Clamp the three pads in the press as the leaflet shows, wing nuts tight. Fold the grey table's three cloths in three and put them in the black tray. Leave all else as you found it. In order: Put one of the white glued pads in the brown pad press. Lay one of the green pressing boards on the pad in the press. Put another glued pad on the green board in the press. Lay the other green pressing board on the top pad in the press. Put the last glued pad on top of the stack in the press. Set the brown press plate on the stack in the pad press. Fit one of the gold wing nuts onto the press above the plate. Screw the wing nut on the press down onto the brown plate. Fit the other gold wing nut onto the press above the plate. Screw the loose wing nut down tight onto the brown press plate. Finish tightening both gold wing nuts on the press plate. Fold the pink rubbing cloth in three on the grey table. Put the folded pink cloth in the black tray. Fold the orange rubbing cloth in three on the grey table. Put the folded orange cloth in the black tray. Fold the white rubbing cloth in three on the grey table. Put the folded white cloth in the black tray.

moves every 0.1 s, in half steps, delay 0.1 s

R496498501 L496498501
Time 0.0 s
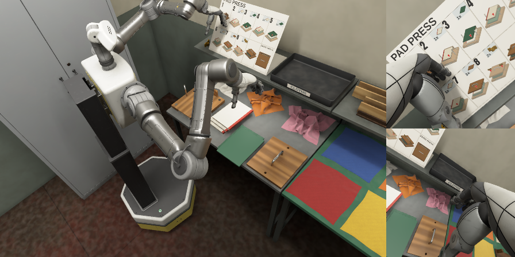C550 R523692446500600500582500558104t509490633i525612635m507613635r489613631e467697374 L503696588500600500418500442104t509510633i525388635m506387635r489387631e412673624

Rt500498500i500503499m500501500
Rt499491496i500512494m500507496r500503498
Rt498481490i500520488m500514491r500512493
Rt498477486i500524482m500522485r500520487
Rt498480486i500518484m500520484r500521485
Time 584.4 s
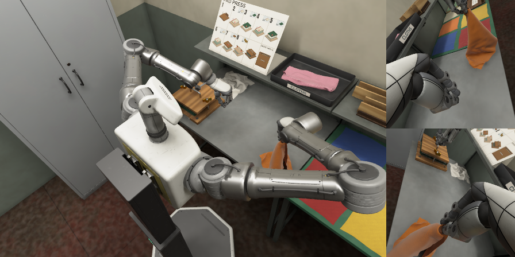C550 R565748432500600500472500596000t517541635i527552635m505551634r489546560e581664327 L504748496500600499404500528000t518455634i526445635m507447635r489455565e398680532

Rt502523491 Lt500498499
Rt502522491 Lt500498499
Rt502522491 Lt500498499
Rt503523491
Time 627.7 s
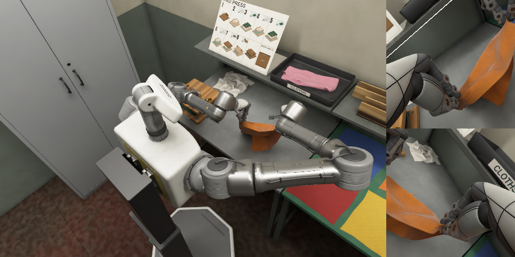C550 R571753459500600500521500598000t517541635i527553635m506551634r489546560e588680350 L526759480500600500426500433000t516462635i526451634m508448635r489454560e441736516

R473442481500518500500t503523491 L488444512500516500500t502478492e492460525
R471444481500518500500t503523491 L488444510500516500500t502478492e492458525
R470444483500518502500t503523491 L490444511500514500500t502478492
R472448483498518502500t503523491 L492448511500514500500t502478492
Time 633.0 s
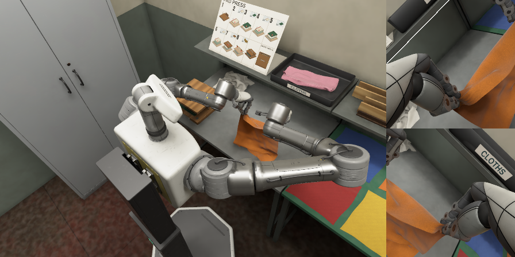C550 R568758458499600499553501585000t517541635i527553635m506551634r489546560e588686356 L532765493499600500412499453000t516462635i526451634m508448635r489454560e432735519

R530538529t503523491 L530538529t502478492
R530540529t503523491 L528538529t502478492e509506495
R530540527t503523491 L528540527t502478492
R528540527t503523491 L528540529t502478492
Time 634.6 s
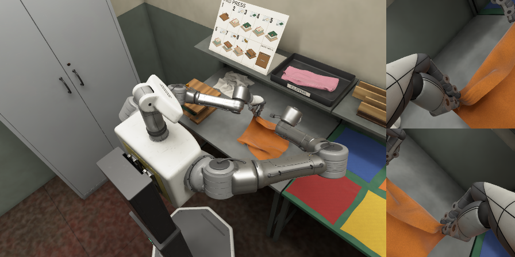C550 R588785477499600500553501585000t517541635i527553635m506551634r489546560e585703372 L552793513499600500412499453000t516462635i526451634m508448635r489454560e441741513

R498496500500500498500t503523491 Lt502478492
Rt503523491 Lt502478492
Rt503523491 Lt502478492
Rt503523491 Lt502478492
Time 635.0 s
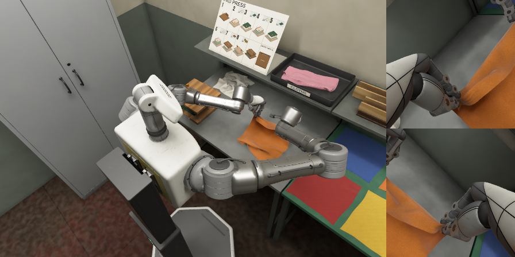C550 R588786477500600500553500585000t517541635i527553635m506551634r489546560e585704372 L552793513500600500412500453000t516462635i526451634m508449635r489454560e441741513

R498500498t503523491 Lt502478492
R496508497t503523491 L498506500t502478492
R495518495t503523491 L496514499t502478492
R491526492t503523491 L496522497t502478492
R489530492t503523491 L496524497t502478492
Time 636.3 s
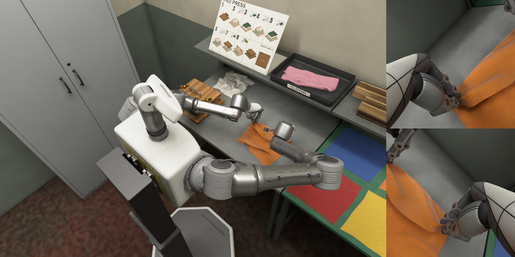C550 R579803469500600500553500585000t517541635i527553635m506551634r489546560e583717367 L548804509500600500412500453000t516462635i526451634m508449635r489454560e437748509

R484526485t503523491 L489518490t502478492
R491526494t503523491 L495518495t502478492
R500524500t503523491 L500518500t502478492
R503520505t503523491 L503518505t502478492e511498498
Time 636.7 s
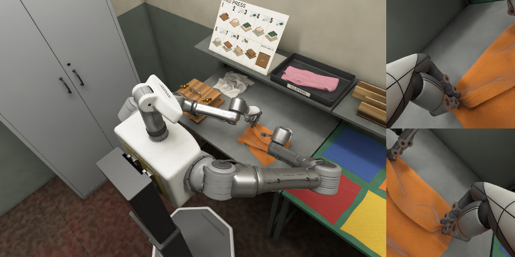C550 R578808467500600500553500585000t517541635i527553635m506551634r489546560e582721366 L547809508500600500412500453000t516462635i526451634m508449635r489454560e436750507

R505516507t503523491 L505514507t502478492e512496498
R507512507t503523491 L505510507t502478492
R504506503t503523491 L504506503t502478492
Rt503523491 L500502502t502478492
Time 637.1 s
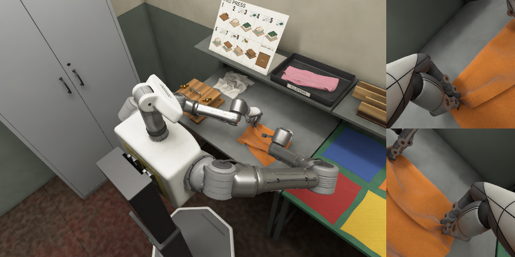C550 R579811468500600500553500585000t517541635i527553635m506551634r489546560e581723367 L549812509499600500412499453000t516462635i526451634m508449635r489454560e438750507

Rt503523491 L498498500t502478492
R498498500t503523491 Lt502478492
Rt503523491 Lt502478492
Rt503523491 Lt502478492
Rt503523491 Lt502478492
R498496498t503523491 L498496500t502478492
R497490495500502500500t503523491 L496490497500498500500t502478492
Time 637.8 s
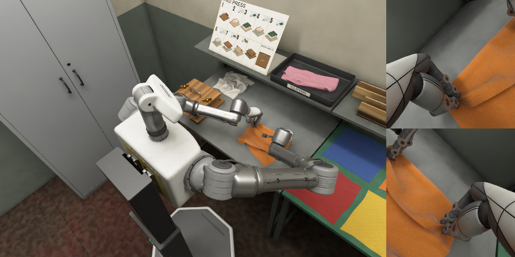C550 R579811468500600500553500585000t517541635i527553635m506551634r489546560e581723367 L549812509500600500412500453000t516462635i526451634m508449635r489454560e438750507

R497484495t503523491 L494484497500496500500t502478492
R495482493500502500500t503523491 L493482495500494500500t502478492
R494484489500502500500t503523491 L491484492t502478492
R491490482t503523491 L486490487t502478492
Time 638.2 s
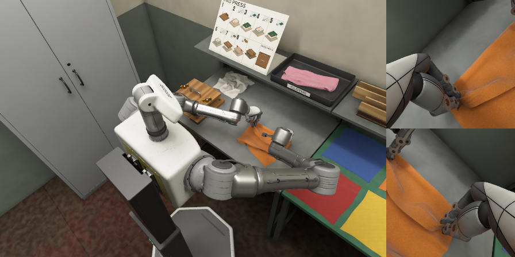C550 R578808467500600500554500584000t517541635i527553635m506551634r489546560e582722365 L547809508500600500413500450000t516462635i526451634m508449635r489454560e437750507

R490494478t503523491 L483494483t502478492
R490496478t503523491e502498488 L482496485t502478492
R491498480t503523491e503494494 L486498487t502478492
R496502487t503523491e500500498 L491502494t502478492
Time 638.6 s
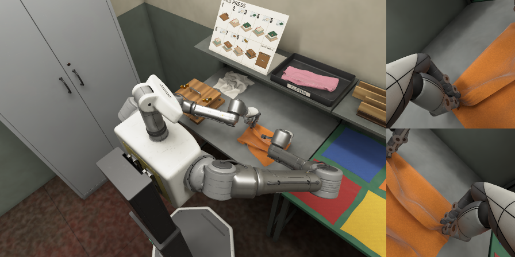C550 R577808463500600500554500584000t517541635i527553635m506551634r489546560e582721362 L545808505500600500413500450000t516462635i526451634m508449635r489454560e434751507

R499506494t503523491e498506500 L496506497t502478492
R502508498t503523491e497508504 L498508502t502478492
R502512500t503523491e497508508 L500512500t502478492
R502512500t503523491 L502512502t502478492
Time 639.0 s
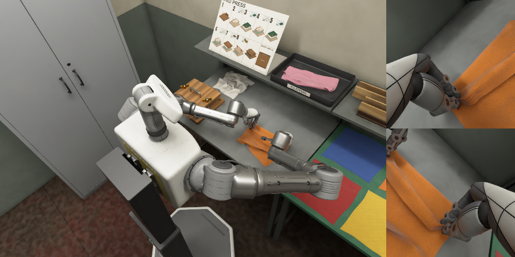C550 R577810462500600500554500584000t517541635i527553635m506551634r489546560e582722362 L544810505500600500413499450000t516462635i526451634m508449635r489454560e434752507

R502510502t503523491 L502512502t502478492
R500506502t503523491 Lt502478492
Rt503523491 Lt502478492
Rt503523491 Lt502478492
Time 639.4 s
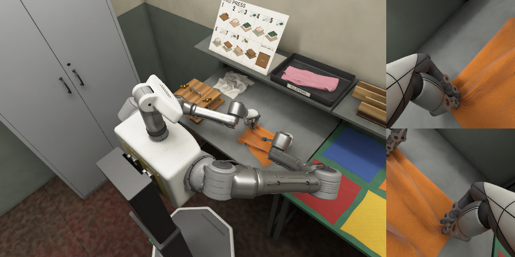C550 R578812463500600500554500584000t517541635i527553635m506551634r489546560e582723362 L545812506499600500413499450000t516462635i526451634m508449635r489454560e435753506

Rt503523491 Lt502478492
Rt502522492 Lt502479492m497509495
Rt501512495i498498499m500501499r500499503 Lt501488495i500496501m499500497r500501503
Rt499495498i500512501m501516500r500499506 Lt499503498i501484502m500484500r500503507
Rt498485499i500521501m501522501r500500508 Lt498513500i501476502m501476501r500502507
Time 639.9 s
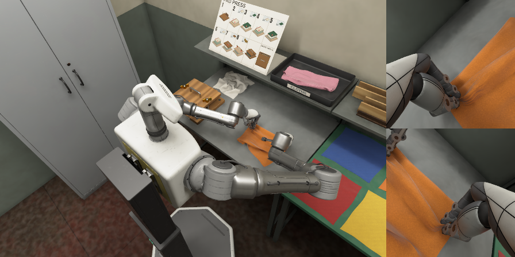C550 R578812463500600500554500584000t517541634i526556636m506555634r489545563e582723362 L545812506500600500413499450000t517460633i526446636m507445634r489455563e435753506

Rt497482500i500521500m500519501r500499506 Lt497517501i500476499m500478501r500501506
Rt498487501i499515500m500513501r500499505 Lt498512501i499485499r500500505
Ri499506499m500506500r500498503 Lt499504500
Lm500499500
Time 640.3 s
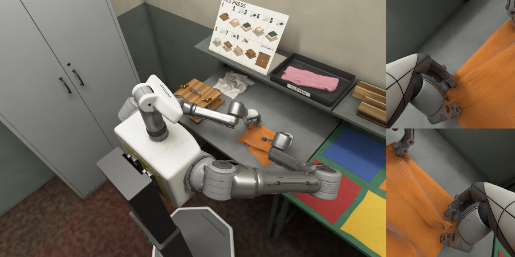C550 R578812463500600500554500584036t514525634i525576636m507577635r489544571e582723362 L545812506499600500413499450036t514476634i525424635m507423635r489456570e435753506

hold
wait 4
R498496500
L498496500
R498494500 L498494500
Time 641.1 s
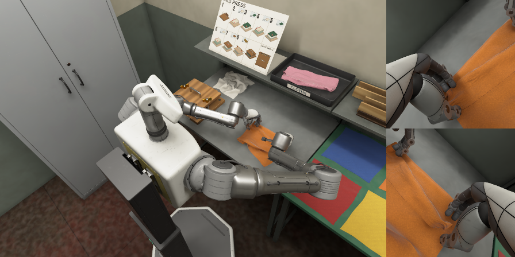C550 R578811463500600500554500584037t514524634i525577635m507577635r489543571e582723362 L545812506499600500413499450036t514475634i525423635m507423635r489456571e435753506

R498492500 L498492500
R498490500 L498490500
R498488498 L498488500
R498484498 L498484500
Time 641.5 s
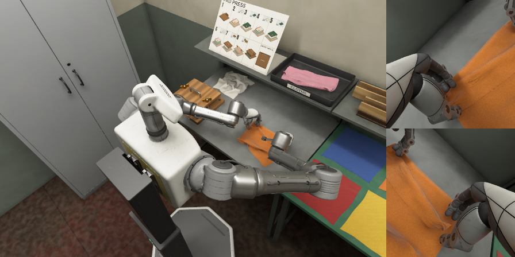C550 R578810463500600500554500584037t514524634i525577635m507577635r489543571e582722362 L545810506500600500413500450036t514475634i525423635m507423635r489456571e435752507

R498482500m500499500 L498482500
hold
hold
hold
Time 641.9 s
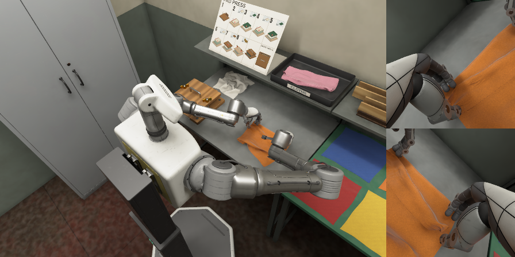C550 R578808463500600500554500584036t514524634i525577635m507576635r489543571e582721362 L545808506499600500413499450036t514475634i525423635m507423635r489456571e435751507

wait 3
R500498498
hold
hold
R498496502 L498496500500498500500
R501486506500502500500 L500486500500496500500
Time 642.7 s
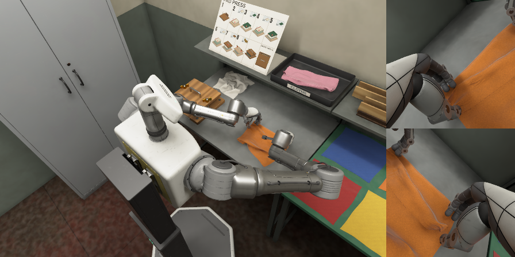C550 R578808463500600500554500584036t514524634i525577635m507576635r489543571e583721362 L545808506499600500413499450036t514475634i525423635m507423635r489456571e435751507

R506476513 L504476501500496500500
R511476518500504500500 L508476503500494500500
R514484523 L510486504500494500500
R516492525500504500500 L509494506500494500500
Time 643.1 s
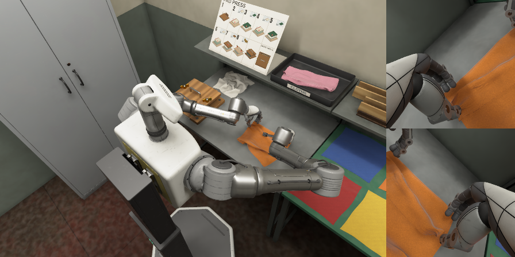C550 R579805465500600500555500583036t514524634i525577635m507576635r489543571e583719363 L546805506500600500415500447036t514475634i525423635m507423635r489456571e436750507

R516496527e497494530 L509496506
R516496525500504498500 L509496506500498500500
R516496523 L509498506500498500500
R511498518 L507498505
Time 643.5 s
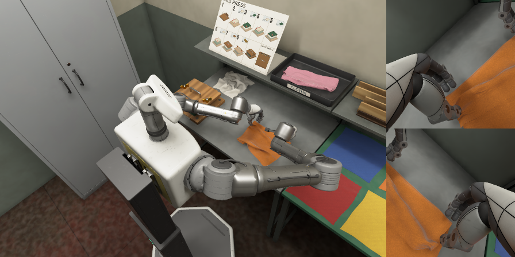C550 R584804471500600500558500582036t514524634i525577635m507576635r489543571e582718369 L549804508499600499417499445036t514475634i525423635m507423635r489456571e439750507

R510498516500502500500 L507498505500498500500
R507498509
hold
hold
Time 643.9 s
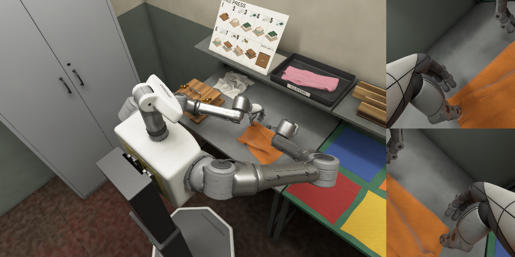C550 R586804474500600499559501581036t514524634i525577635m507576635r489543571e582718372 L550804509499600499417499444036t514475634i525423635m507423635r489456571e440750506

hold
R502500502500504500500t501504500i500497500m500497500 L501502506500496500500t500497500i500502500m500503500
R505506505498508502500t501506500i500495500m500495500 L504506513500492500500t501495500i500503500m500505500e514494498
R507510505495508503500 L506510515500490502500i500503500e517494497
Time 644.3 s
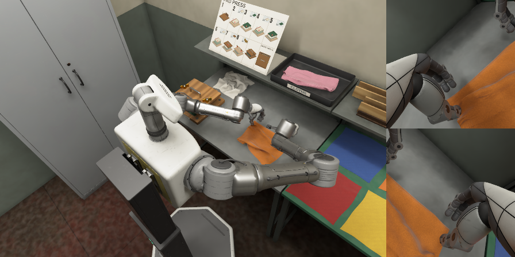C550 R586804474500600499560501580033t515526634i525575635m507575635r489543571e581718373 L550805510499600499418499442033t515474634i525424635m507425635r489456571e441749506

R507512505495508503500t500502500i500499500m500499500 L504512515500492502500t501496500i500503500m500504500e517498493
R506512503498506502500t500506498i500497499m500497499r500500499 L502512511500494500500i500503500
R504512501500506500500t500501500i500499500m500499500r500501500 L501512506500496500500t499500500i500499500m500501500
R500514500t500503499i500499500r500501500 L500514502t500494499i500502500m500503499r500500499
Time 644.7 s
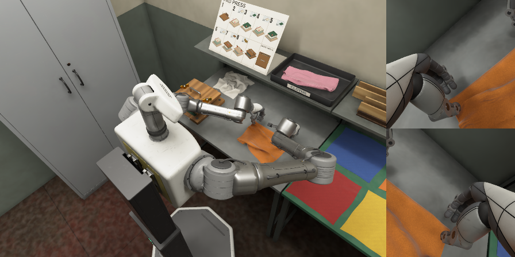C550 R588807475497600497564504577023t516532634i525571635m507571635r489543571e580720375 L551808512498600499422498438025t515470634i525428635m507429635r489456571e443750505

R500514500t500509498i500496499m500496499r500500498 L500514502500498500500t500499500m500501500r500500501
R500514500t500499500i500499500m500499500r500499500 L500514502t500496499i500502500m500502500r501500500
R500510500t500501500i500499500m500499500 L498512500t501490498i500505499m500505499r500500498
Rt499494502i500502501m500502501 Lt500502500i500499500m500499500r500501500
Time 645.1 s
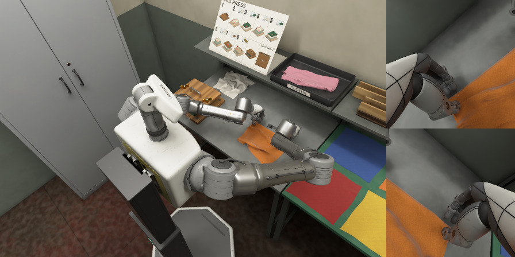C550 R588811475497600497565504576017t516535633i525569635m507569635r489543570e579722376 L552811513498600498422497437020t516466633i525429635m507431635r489456571e444751503

R498500500 Lt499505502i500500501r500500501
L498498500t499507502m500496501
R498498500500502500500t500499500
hold
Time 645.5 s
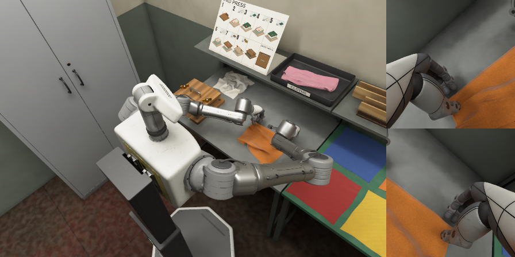C550 R589811475497600497565504576023t515531635i525570635m507570635r489543571e579723376 L552811513498600499422497437022t515468634i525430636m507430635r489457571e444751503

hold
L496490499t500501500i500499500
R496498497 L496480497t499503500i500497500m500497500
L493476495
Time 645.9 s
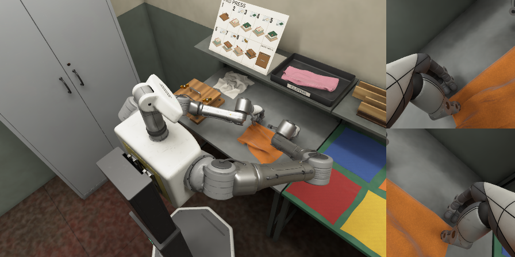C550 R589811476497600497566504575023t515531634i525571635m507570635r489543571e579723376 L552810513498600499422497437023t515469634i525430636m507430635r490456571e443751504

L489476490
L484484487500500498500
L480490485
L480496485
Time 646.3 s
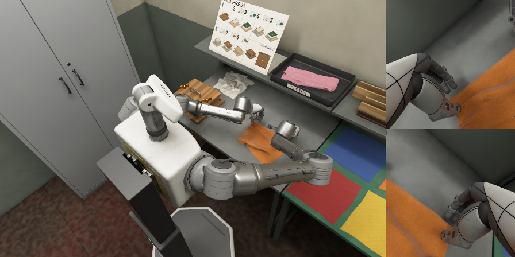C550 R588811475497600497566504575023t515531634i525571635m507570635r489543571e579723376 L550807511499600499422498437028t515471635i525427636m507427635r490456571e442750505

L484498487
L486500489502500500500
L488498490
L491498492
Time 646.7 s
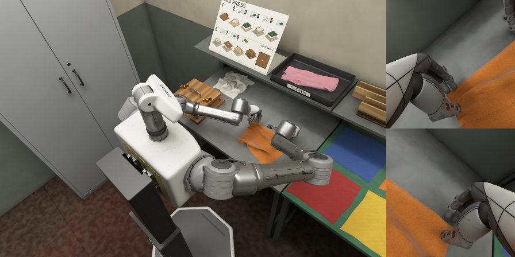C550 R588811475497600497566504575023t515531634i525571635m507570635r489543571e579723376 L546807508499600500422499437028t515471635i525427636m507427635r490456571e438752505

hold
hold
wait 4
L500498500
hold
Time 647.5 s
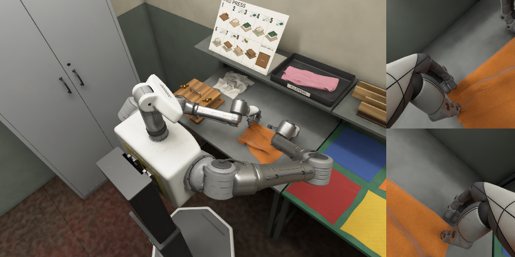C550 R588811475497600497566504575023t515531634i525571635m507570635r489543571e579723376 L546807508499600500422499437028t515471635i525427636m507427635r490456571e438752505

hold
hold
L496506497501500496500
L495514495503500496500
L493520495503500496500
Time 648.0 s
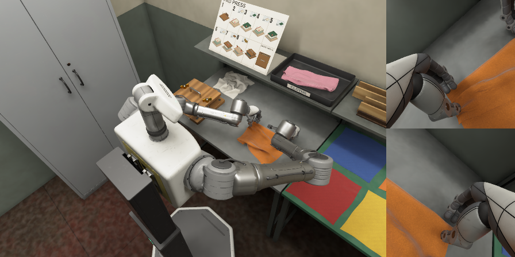C550 R588811475497600497566504575023t515531634i525571635m507570635r489543571e579723376 L546808508500600500422500437028t515471635i525427636m507427635r490456571e437754504

L495520495e499506496
L494518497
L496514499
L496510499
